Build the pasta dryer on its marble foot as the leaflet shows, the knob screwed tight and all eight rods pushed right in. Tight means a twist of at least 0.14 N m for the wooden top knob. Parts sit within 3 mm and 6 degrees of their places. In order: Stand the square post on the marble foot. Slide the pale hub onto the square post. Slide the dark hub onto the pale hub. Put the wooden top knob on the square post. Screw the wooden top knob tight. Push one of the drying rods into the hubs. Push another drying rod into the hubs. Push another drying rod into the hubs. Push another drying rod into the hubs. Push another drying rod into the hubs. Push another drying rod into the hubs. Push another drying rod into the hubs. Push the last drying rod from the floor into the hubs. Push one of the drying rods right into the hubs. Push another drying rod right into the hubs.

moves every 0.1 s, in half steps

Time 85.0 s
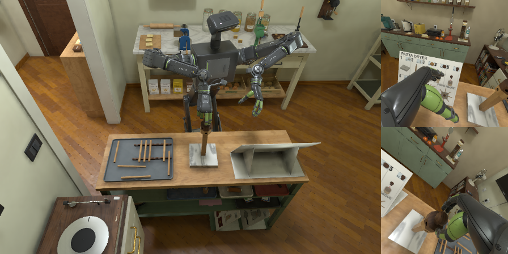C545 R526705473500600499517499401049t515515624i523579625m507579626r490540566l478539560e453651529 L585711501446576465446500584096t515512623i521394624m504394625r487393622l472396602e656648581

R499500502500404500500
R497500501502410501500
R499498502503412499500
R502498501501410498500e491568475
R502500501500410500500e505576464
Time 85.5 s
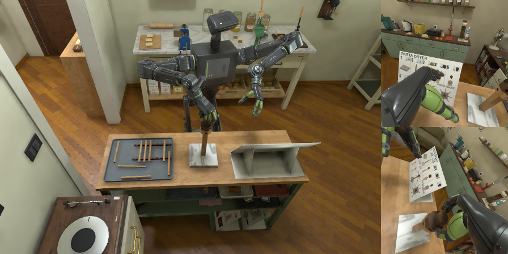C545 R526705473501600498586498450049t515515624i523579625m507579626r490540566l478539560e443667528 L585711501446576465446500584096t515512623i521394624m504394625r487393622l472396602e656648581

R499502502502408501500
R501500503502404501500
R503498504500402500500
R503498504500400500500
R503498504499398502500e591498456
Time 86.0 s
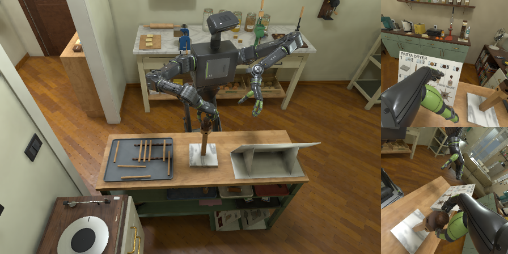C545 R525705473502600499592499539049t515515624i523579625m507579626r490540566l478539560e456677516 L585711501446577465446500584096t515512623i521394624m504394625r487393622l472396602e656648581

R503498504499408502500
R501496503501446503500e562486481
hold
R498496504499498502500
hold
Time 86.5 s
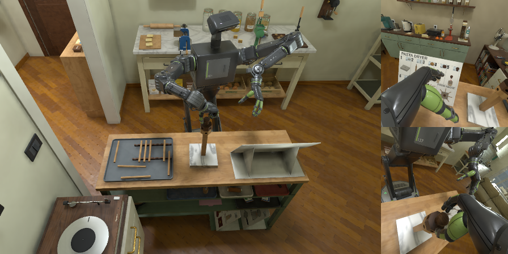C545 R526705473501600499574499567049t515515624i523579625m507579626r490540566l478539560e468675512 L585711501446576465446500584096t515512623i521394624m504394625r487393622l472396602e656647581

Rt500505500i500495500m500495500
hold
Rt500505500i500495500m500495500
Rt500504500i500495500m500495500
Rt500504500i500495500m500495500
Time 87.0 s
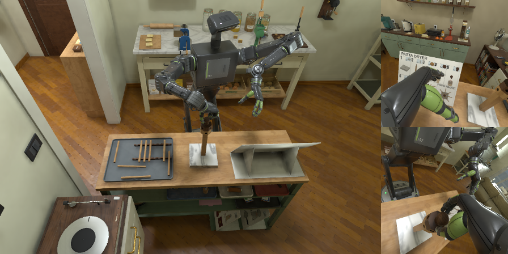C545 R526705473501600499574500567036t515521624i523571625m507572626r490540566l478539560e468675512 L585711501446576465446500584096t515512623i521394624m504394625r487393622l472396602e656648581

Rt500504500i500495500m500494500
Rt500504500i500495500m500494500
Rt500499500i500495500m500499500
Rt500509498i500497499m499496498l500500499
Rt502522494i499492497m499491496r500500497l501500498
Rt503533489i498487496m499486494l501500497
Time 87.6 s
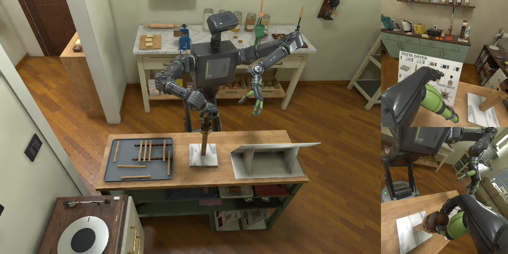C545 R526705473501600499574500567029t515524624i524567625m506568625r490540564l479539558e468675512 L585711501446576465446500584096t515512623i521394624m504394625r487393622l472396602e656648581

Rt503533489i498486496m500485494r500500497
R498498504500510500500t503532489i498485496m500484494r500500497l501500497
R498498504500548500500i498484495r500500497
R498498504500584500500r500500497l501501498
R496498503498598499500m499483493r500500497l500500498e415496541
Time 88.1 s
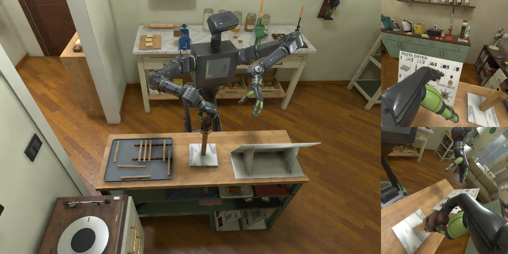C545 R526705473500600500595500530028t515525624i524567625m507568625r490540560l480539554e459675515 L585711501446576465446500584096t515512623i521394624m504394625r487393622l472396602e656648581

R496498503498600499500
R499498502500600500500r500501498l500500498
R501498503500598500500e454476539
R501498503498594499500
R501498503498592499500r499501499l500501499
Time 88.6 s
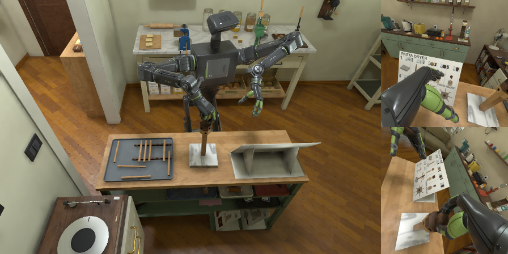C545 R525705473500600500586500449028t515524624i524566625m506568625r491541558l479539552e444670526 L585711501446576465446500584096t515512623i521394624m504394625r487393622l472396602e656648581

R501498503500590500500e502462513
R501498503500592500500
R503498504500596500500r500501499l500501499
R503496504500598500500e555450486
R501496503500600500500
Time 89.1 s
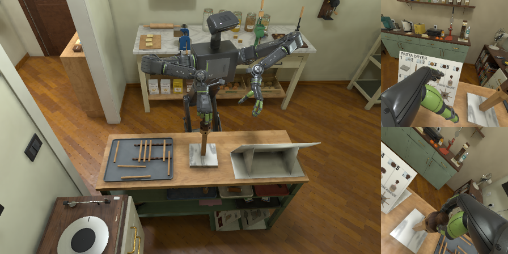C545 R526705473501600500506500400028t515524624i524566625m506568625r490542556l478541551e450659527 L585711501446576465446500584096t515512623i521394624m504394625r487393622l472396602e656648580

R502496501500602500500e584452479
R502496501500602500500
R501496503500602500500
R501496503500602500500e595482478
R502496505502602501500e597486484
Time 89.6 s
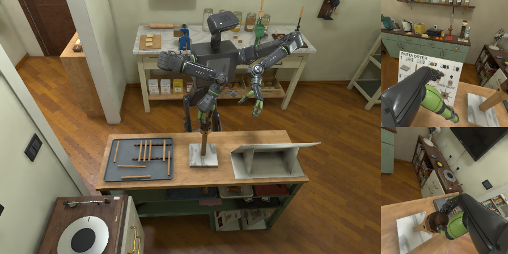C545 R526705473502600500427501431028t515524624i524566625m506568625r490542556l478541551e473650521 L585711501446576465446500584096t515512623i521394624m504394625r487393622l472396602e656647580

R502496505502600501500e595486492
R501496503502600501500e588496492
R499496502500600500500e581504493
R498496504500598500500e573510496
R498496504500572500500e555508500
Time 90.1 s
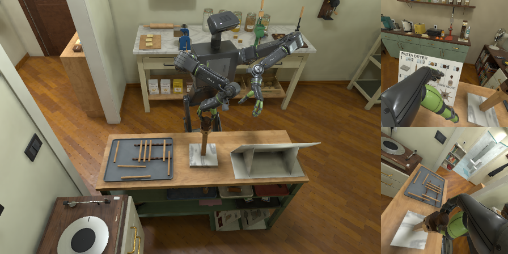C545 R526706473502600500404502527028t515524624i524566625m506568625r490542556l478541551e495649519 L585711501446576465446500584096t515512623i521394624m504394625r487393622l472396602e656648581

R498494504500532500500
hold
R496496503
hold
Rt505532488m500484494r500501499l500501500
hold
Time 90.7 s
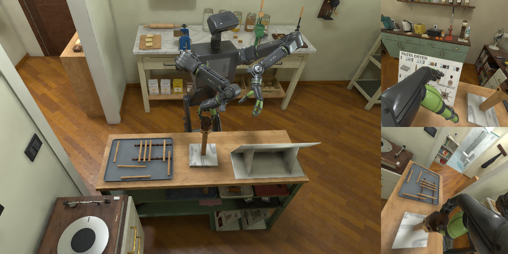C545 R526705473502600500406502534028t515525624i524567625m507568625r490543556l478542551e498649519 L585711501446576465446500584096t515512623i521394624m504394625r487393622l472396602e656648581

R496496503
Rt503528491i497486496m499485495
Rt503522494i498489497m499488496
hold
Rt503523493
Rt502516496i498492498m500491497
Rt500505499i499498499m500497499
Rt500499500i500501500m500501500
Rt500497500i500503500m500504500
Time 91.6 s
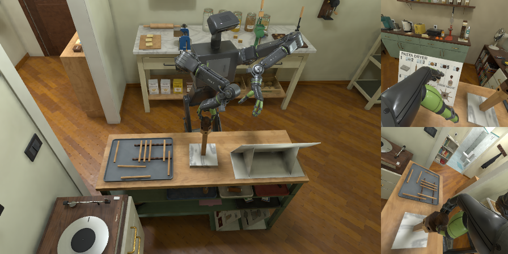C545 R526705473502600500406502534031t516523625i524568625m507569626r490543556l478542551e498649519 L585711501446576465446500584096t515512623i521394624m504394625r487393622l472396602e656648581

Rt500495500i500505500m500505500r500500501
Rt500490500i500512500m500511500r500499502l500499501
Rt500493500i500509500m500508500r500498506l501498505
Rt500497500i500505500m500504499r500499504l501498506
Rr500497504
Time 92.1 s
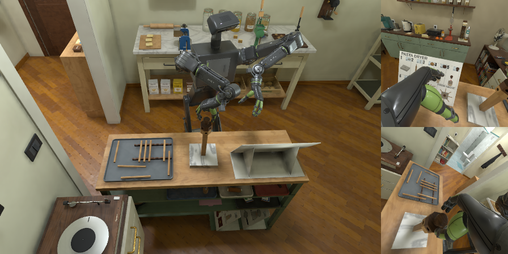C545 R526705473502600500406502534050t515514625i524579625m507579626r490541560l479540555e498649519 L585711501446576465446500584096t515512623i521394624m504394625r487393622l472396602e656648581

Rr500498504l500500503
R499498502500490500500l500500502
R499498502500454500500
R496498503498418499500r500501502l500500501e461468518
R495498504498404499500
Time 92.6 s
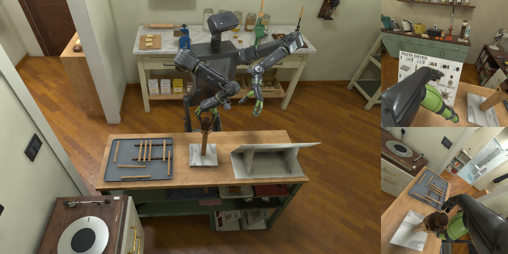C545 R526705472502600500400502501049t515514625i524579625m507579625r490539565l478540558e493645521 L585711500446576465446500584096t515512623i521394624m504394625r487393622l472396602e656648581

R497498505500402500500l500499501
R496498503500402500500e429484519
R497498501498402499500
R499498502498402499500l501500500
R499500502500400500500e407518516
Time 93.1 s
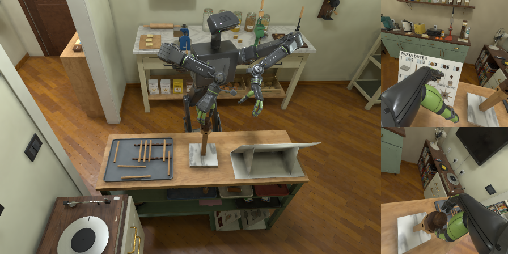C545 R526705473502600500434501425049t515514625i524579625m507579625r490540566l478539559e472642527 L585711501446576465446500584096t515512623i521394624m504394625r487393622l472396602e656648581

R496500503500402500500
R498498504500402500500
R498500504500402500500e416550514
R497500501499402497500
R499498502499408497500
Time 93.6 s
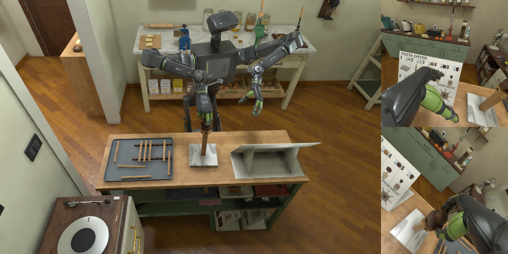C545 R526705473502600500531500405049t515514625i524579625m507579625r490540566l479539559e448654531 L585711501446576465446500584096t515512623i521394624m504394625r487393622l472396602e656648581

R500500500501410498500
R500500500500412500500e479572480
R502498501500414500500e495584466
R499500502500410500500e511576463
R499500502501404498500
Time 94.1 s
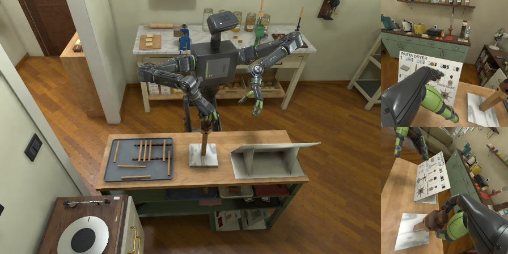C545 R525705473501600500592499461049t515514625i524579625m507579625r490540566l479539559e444673525 L585711500446576465446500584096t515512623i521394624m504394625r487393622l472396602e656648581

R501500503500400500500
R503498504500400500500
R503498504500402500500
R503498504498402499500e593492457
R503498504500426500500
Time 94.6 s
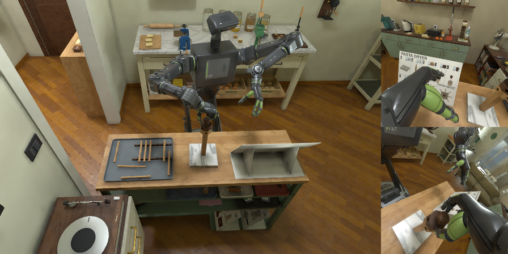C545 R525705473502600500586498552049t515515625i524579625m507579625r490540566l479539559e462677513 L585711500446577465446500584096t515512623i521394624m504394625r487393622l472396602e656648581

R501496503499466502500
hold
hold
hold
hold
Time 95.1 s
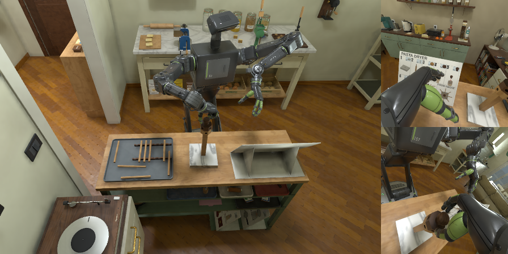C545 R525705473502600500577498564049t515515625i524579625m507579625r490540566l479539559e467676512 L585711501446576465446500584096t515512623i521394624m504394625r487393622l472396602e656648581

hold
R504500502
hold
hold
Rt500501500i500499500m500499500
Rt500505500i500495500m500495500
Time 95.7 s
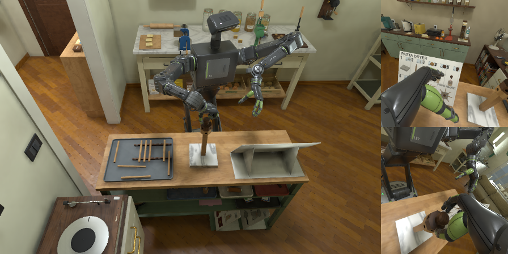C545 R526705473502600500577499564048t515515625i524578625m507578625r490540566l479539559e467676512 L585711501446576465446500584096t515512623i521394624m504394625r487393622l472396602e656648581

hold
Rt499505500i500495500m500495500
Rt499505500i500495500m500496500
Ri500495500m500496500
Rt500505500i500495500m500496500
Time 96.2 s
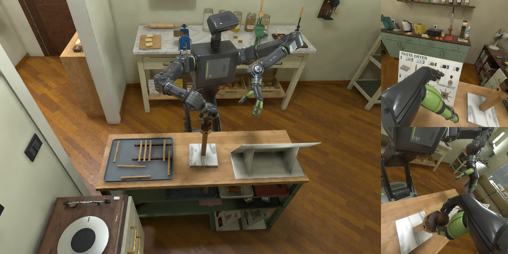C545 R526705473502600500577499564033t515522625i524570625m507571625r490540566l479539559e467676512 L585711501446576465446500584096t515512623i521394624m504394625r487393622l472396602e656648581

Rt500505500i500495500m500496500
Rt500501500i500499500m500498500
Rt501513497i499494498m500495498r500500499l500500499
Rt502525492i498488496m499490496r500500497l500500497
Rt503533488i498484495m499486494
Rr500500497l501500497
R500498504500526500500i498483495m500484494r500500497l501501498
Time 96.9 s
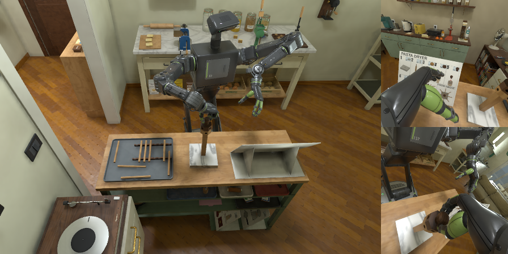C545 R526706473502600500579499562028t514526624i524568625m506569625r490540562l479539556e467676512 L585711501446576465446500584096t515512623i521394624m504394625r487393622l472396602e656648581

R498498504500568500500l501501498e434496526
R496498503500592500500r500500497l500500498
R496498503500600500500
R499498502500600500500t505531488r500501497l500500498e434486544
R501498503500598500500
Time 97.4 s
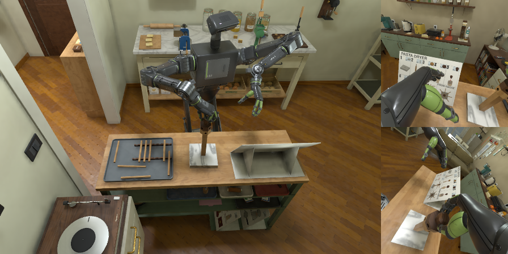C545 R525705473501600501598499479027t514526624i524567625m507569625r491540558l479540553e448674522 L585711501446576465446500584096t515512623i521394624m504394625r487393622l472396602e656648581

R501498503500594500500
R501498503497592501500r499501499l500501499
R501498503499592502500e496462516
R501498503500590500500
R501498503500592500500t506532488r500501499l500501499
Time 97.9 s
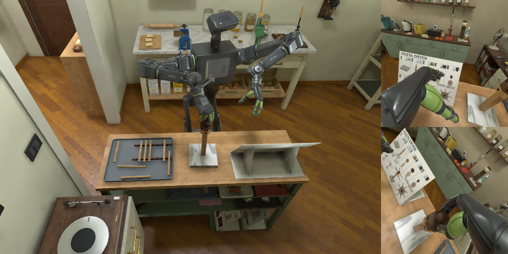C545 R525706473501600500547500412027t514526624i524567625m507569625r490541557l479541552e444666528 L585711501446576465446500584096t515512623i521394624m504394625r487393622l472396602e656647581

R501496503500596500500e548452487
R504496502500598500500
R504496502502600501500
R501496503502600501500e589458477
R501496503501600503500
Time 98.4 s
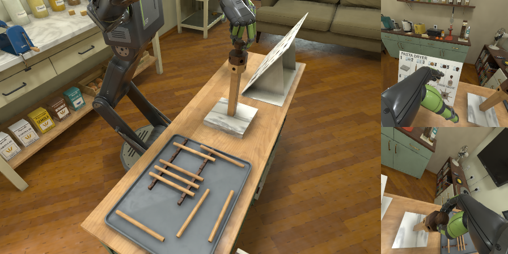C545 R536585429501600502554501416028t515526624i524568625m507568625r490542556l478542551e459533401 L544590494500576436400500499096t515512623i521394624m504394625r487393622l472396602e514526596

R498496502498600502500
R498496504500600502500e565482571
R498496502500600502500e556476578
R498496502500600500500e550478579
R496494502500598500500
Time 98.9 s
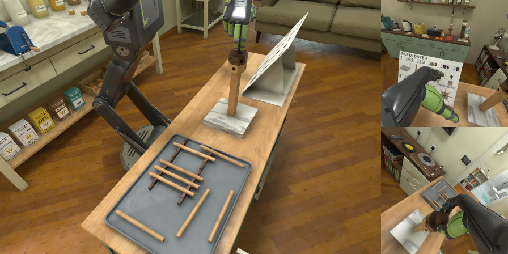C545 R536585429501600502462502408028t515526624i524568625m507568625r490542556l478542551e475527420 L544590494500576436400500499096t515512623i521394624m504394625r487393622l472396602e514526596

R496494500500598500500e546514555
R498498498500588502500e538506559
R498498500500552500500
R496496500
R494496498500502500500
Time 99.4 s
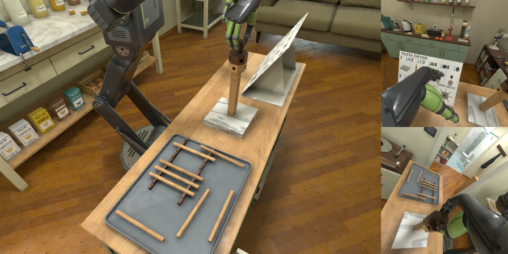C545 R536585429501600502421501438028t515526624i524568625m507568625r490542556l478542551e483528430 L544590494500576435400500499096t515512623i521394624m504394625r487393622l472396602e514526596

hold
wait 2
Rt503523493i498488497m499489496r500501500
Rt501507498i499496499m500497499r500501500
Rt500499500i500501500m500501500r500499500
Rt500497500i500503500m500503500r500499500
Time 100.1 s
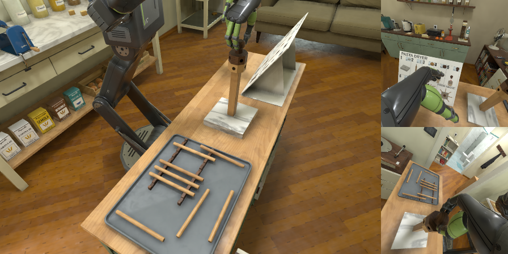C545 R536585429500600502421501438031t515523624i524569625m507570625r490542556l478542551e483528430 L544590494500576435400500499096t515512623i521394624m504394625r487393622l472396602e514526597

Rt500494500i500505500m500505500
R498498500t500489500i500512500m500512500r500499502l500499501
Rt500491500i500508500m500508500r500499506l501498505
Rt500496500m500504500l500498504
Ri499500500l501498504
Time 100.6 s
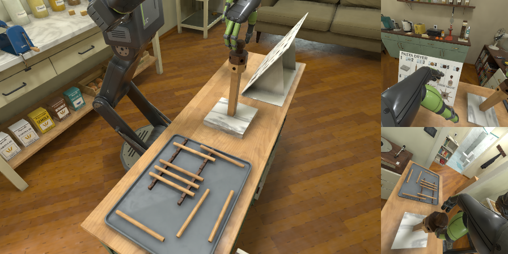C545 R536584429500600502421501438051t515514624i524579625m507580625r490541562l478540555e483528430 L544590494500576435400500499096t515512623i521394624m504394625r487393622l472396602e514526596

Rr500500502l501498503
R496498500500490500500t500501500r500500502
R496498500500450500500r500500502l500500502e479478493
R498498498500412498500r500500502
R496496498500396498500r500500502
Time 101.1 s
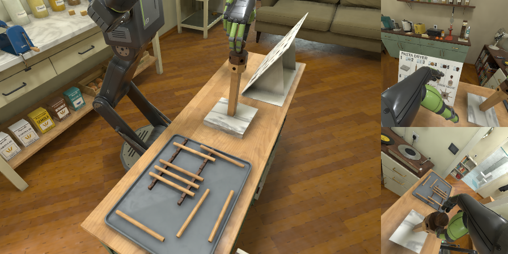C545 R536585429501600501457502410050t515515624i523579625m507579625r490541565l479538558e478524428 L544590495500576435400500499096t515512623i521394624m504394625r487393622l472396602e514526597

R494496500502394500500l500501501e442474452
R496498498502394500500
R498500498500394500500e440510424
R498500500500394500500
R498500500502394498500
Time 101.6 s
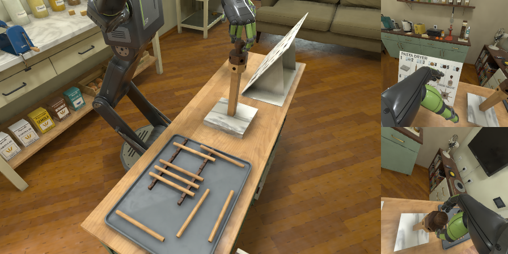C545 R536585430500600502555502417050t515515624i523579625m507579625r490541566l479539559e461523410 L544590494500576435400500499096t515512623i521394624m504394625r487393622l472396602e514526597

R496498500502394498500
R496498498500396500500
R496498498500400500500
R498500500502406500500e461552457
R500500500502410500500
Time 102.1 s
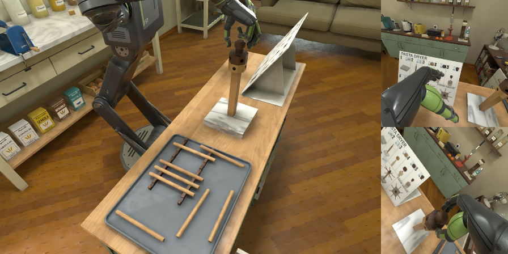C545 R535584429500600500600500498050t515515624i523579625m507579625r490541566l479539559e445537392 L544590494500576436400500499096t515512623i521394624m504394625r487393622l472396602e514526596

R500500502502412500500
R500500502502412500500e516572479
R500498500502410500500e537586485
R498502498502404500500e550570500
R498500502502398500500
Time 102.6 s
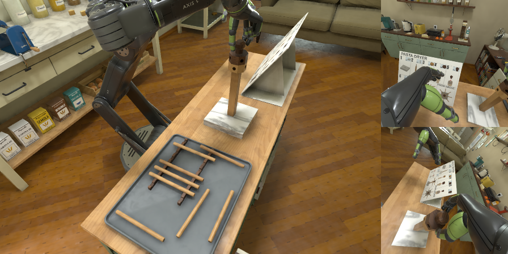C545 R536585429500600501566499575049t515515624i523579625m507579625r490541566l479539559e451555388 L544590494500576436400500499096t515512623i521394624m504394625r487393622l472396602e514526596

R498498504502392500500
R498498504500392500500
R498498504500402500500e582492556
R498498504500442500500
hold
